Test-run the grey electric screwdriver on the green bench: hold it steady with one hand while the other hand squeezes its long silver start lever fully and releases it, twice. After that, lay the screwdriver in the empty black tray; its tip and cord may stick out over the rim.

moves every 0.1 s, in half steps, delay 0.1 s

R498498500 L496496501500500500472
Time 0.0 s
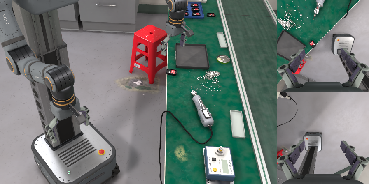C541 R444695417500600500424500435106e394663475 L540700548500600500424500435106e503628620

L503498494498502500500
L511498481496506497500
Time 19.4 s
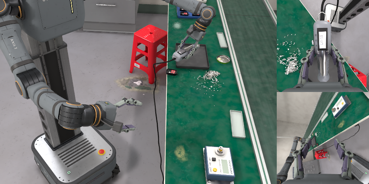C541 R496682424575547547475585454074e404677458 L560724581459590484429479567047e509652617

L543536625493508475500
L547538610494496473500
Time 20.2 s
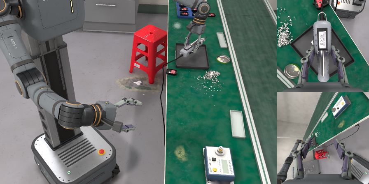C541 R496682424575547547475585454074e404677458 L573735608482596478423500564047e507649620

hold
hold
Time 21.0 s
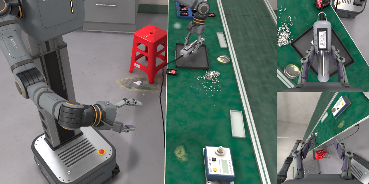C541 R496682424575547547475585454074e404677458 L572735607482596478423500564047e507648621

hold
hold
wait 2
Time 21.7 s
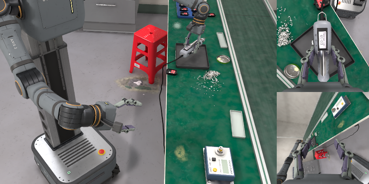C541 R496682424575547547475585454074e403677458 L572736607482596478423500564047e507648621

L496542501
L496548499500502498500
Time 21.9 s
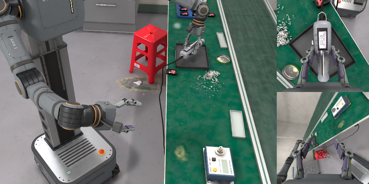C541 R496682424575547547475585454074e403677458 L572738607482596479423500564047e507650620

L496544499
L496528499
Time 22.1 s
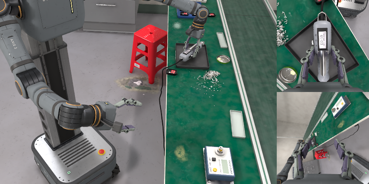C541 R496682424575547547475585454074e403677458 L572743607482596478423500564047e506656618

L496514499
L496504499
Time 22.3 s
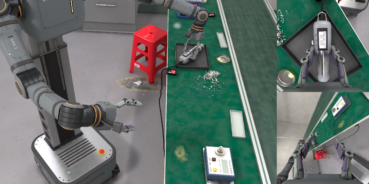C541 R496682424575547547475585454074e403677458 L572746607482596478423500564047e506660615

hold
hold
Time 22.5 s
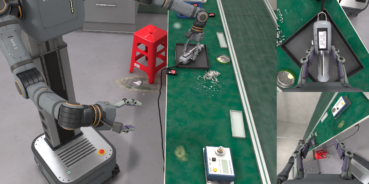C541 R496682424575547547475585454074e403677458 L573747607483596479423500564047e507661614

hold
hold
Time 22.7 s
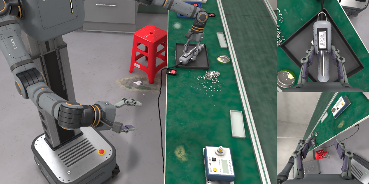C541 R496682424575547547475585454074e403677458 L573747607483596479423500564047e507661614

L494494499500500500500
L494498499500500500527
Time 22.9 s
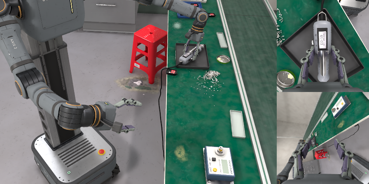C541 R496682424575547547475585454074e403677458 L573747607483596479423500564047e507661614

hold
hold
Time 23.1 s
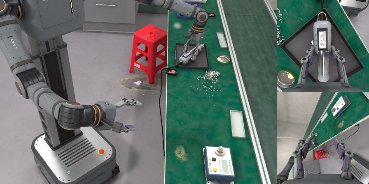C541 R496682424575547547475585454074e404677458 L572747607483596479423500564048e507661614

hold
hold
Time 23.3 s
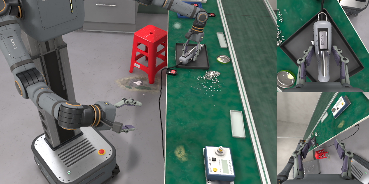C541 R496682424575547547475585454074e404677458 L572747607483596479423500564066e507661614

hold
L496490501
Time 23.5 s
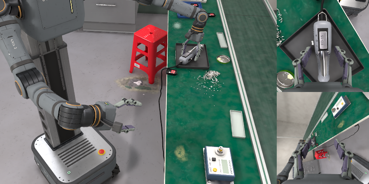C541 R496682424575547547475585454074e404677458 L572747607483596479423500564074e507661614

L496476501
L498454502
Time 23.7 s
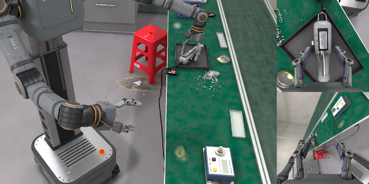C541 R496682424575547547475585454074e404677458 L572747607483596479423500564074e507661614

L504422501
L512396500
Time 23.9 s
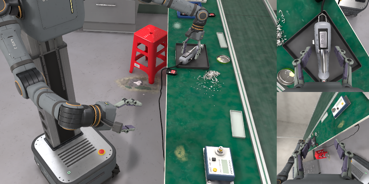C541 R496682424575547547475585454074e404677458 L573743607483596479423500564074e506658616

L525382497
L533384495
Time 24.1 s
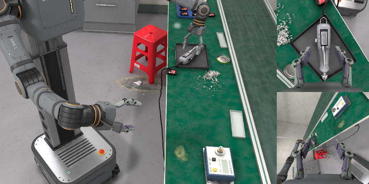C541 R496682424575547547475585454074e404677458 L574735607483596479423500564074e507652619

L529406494
L521432497
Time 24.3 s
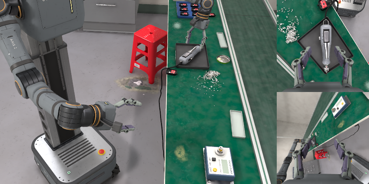C541 R496682424575547547475585454074e404677458 L577725607483596479423500564074e509645620

L508462501
L500482502
